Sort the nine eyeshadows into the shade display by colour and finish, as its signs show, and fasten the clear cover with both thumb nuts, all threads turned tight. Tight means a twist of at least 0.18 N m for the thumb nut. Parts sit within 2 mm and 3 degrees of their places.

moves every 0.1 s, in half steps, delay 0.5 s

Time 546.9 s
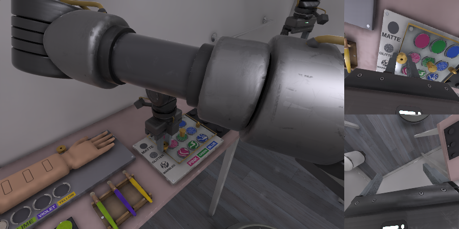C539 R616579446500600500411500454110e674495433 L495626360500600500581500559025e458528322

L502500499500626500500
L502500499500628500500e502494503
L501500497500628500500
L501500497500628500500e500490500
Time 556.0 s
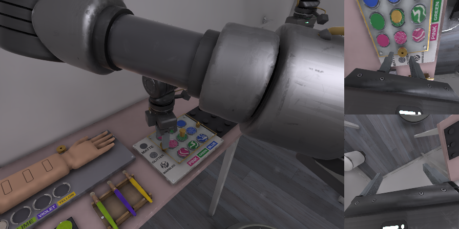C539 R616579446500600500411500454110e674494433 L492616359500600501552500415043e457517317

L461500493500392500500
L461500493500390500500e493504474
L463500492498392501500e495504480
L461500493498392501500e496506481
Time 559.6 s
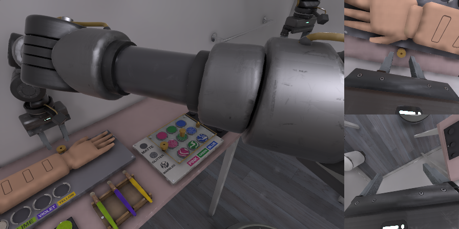C539 R616579446500600500411500454110e674494433 L411624358500600500428500430043e458535322

L500530500
L500520500
L500510500
hold
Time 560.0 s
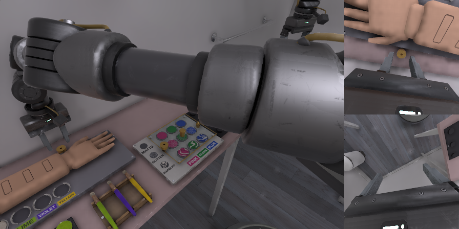C539 R616579446500600500411500454110e674494433 L411627359500600500428500430043e459538323

L500500500
hold
hold
L500500500500498500476
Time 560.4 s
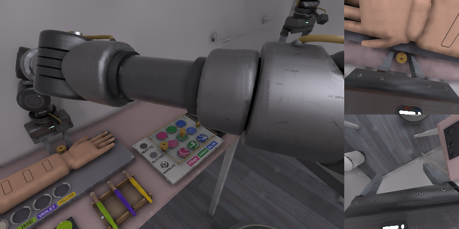C539 R616579446500600500411500454110e674494433 L411632359500600500428500430043e459541325

hold
L500500500500500500500
hold
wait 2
L500488500
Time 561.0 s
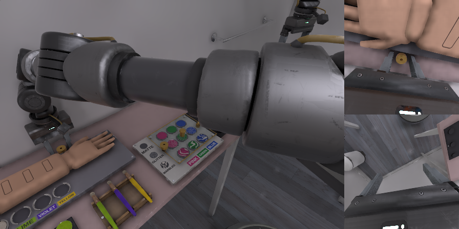C539 R616579446500600500411500454110e674494433 L411632359500600500428500430043e460541325

L500470500
L506444499
L515420498
L535414493e478430436
L562424486e475438417
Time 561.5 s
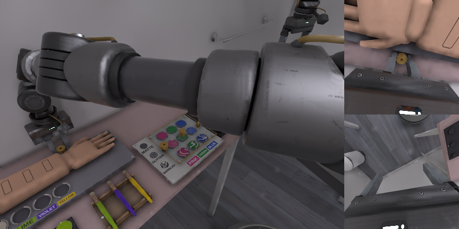C539 R616579446500600500411500454110e674494433 L411632359500600500428500430027e459541325

L586446483e480446414
L600472484499502498500e487466428
L610494489499504498500e492486444
L610500501499508498500e496494470
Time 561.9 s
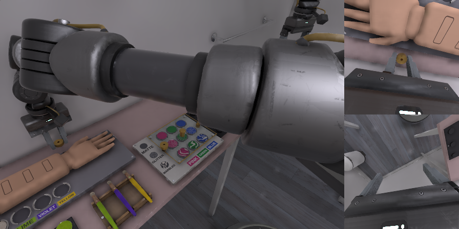C539 R616579446500600500411500454110e674494433 L413620359500600500428500430027e456530317

L612502514499514498500
L609502525499518498500e503488517
L608502535501520497500e508480537
L605500539501522497500
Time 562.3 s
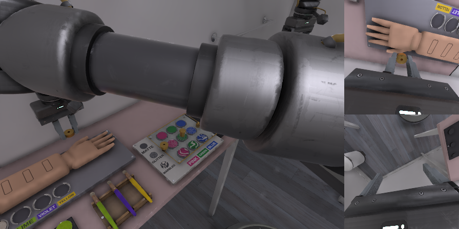C539 R616579446500600500411500454110e674494433 L430611355499600500428499431027e453523301

L605500542499524498500
L606500544499524498500
L604500545499524498500e520496572
L602500546500524500500e525494576
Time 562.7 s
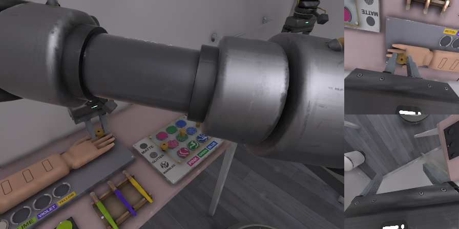C539 R616579446500600500411500454110e674494433 L452611359499600500421499438027e453520303

L601500544500524500500e531492579
L603500543502524499500e536494579
L603500543501524497500e541494580
L600500542499522498500
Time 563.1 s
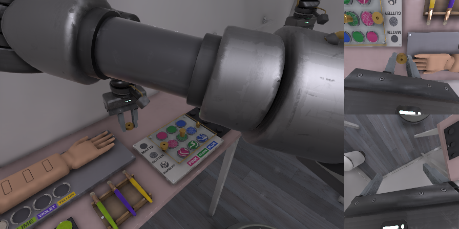C539 R616579446500600500411500454110e674494433 L473611367500600500412500452027e456519316

L601502544500524500500
L601502544500524500500
L594516539500526500500
L585532535500528500500e560518571
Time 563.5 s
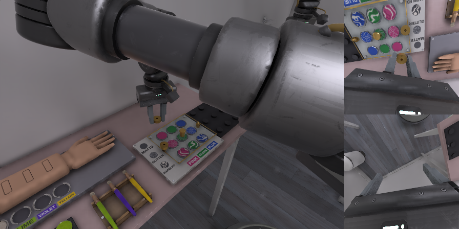C539 R616579446500600500411500454110e674494433 L494611376500600500405500468027e464518332

L560542527502526499500
L533542515502520499500
L510532505502512499500
L502516499
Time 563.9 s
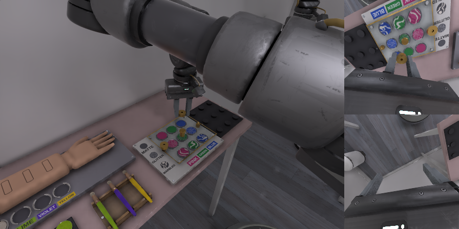C539 R616579446500600500411500454110e674494433 L514612385500600500401500484027e475519349

L499504498500502500500
hold
hold
L502504499
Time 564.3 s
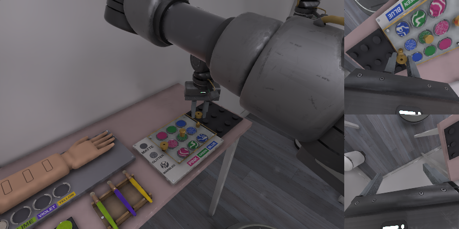C539 R616579446500600500411500454110e674494433 L525620390500600500400500500027e482524357

L502508499
L502510499
L502510499
L500512500
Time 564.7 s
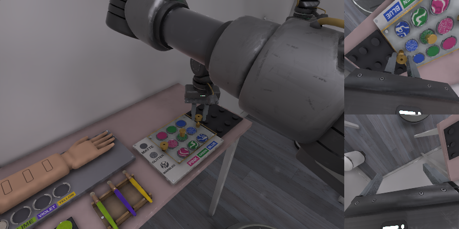C539 R616579446500600500411500454110e674494433 L525621390500600500400500502027e482525357

L500510500
L500506500
hold
hold
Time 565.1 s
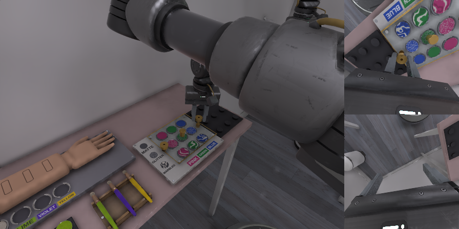C539 R616579446500600500411500454110e674494433 L525623390500600500400500502027e482526357

hold
L500504500
L500508500500506500500
L500508500500534500500
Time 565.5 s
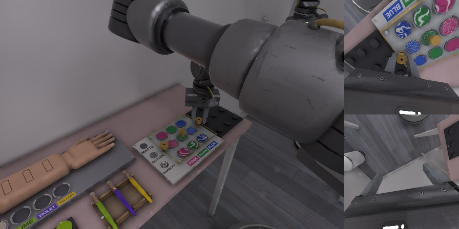C539 R616579446500600500411500454110e674494433 L525624390500600500400500502027e482527357

L500502500500566500500
L501502502500596500500e509482506
L501502502500614500500
L501502502500624500500
L501502502500624500500e509480506
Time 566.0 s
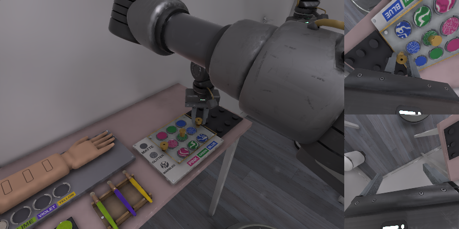C539 R616579446500600500411500454110e674494433 L525626389500600500400500505027e482528358

L501502502500624500500
L501502502500624500500
L501502502500624500500e510480505
L502502503500626500500
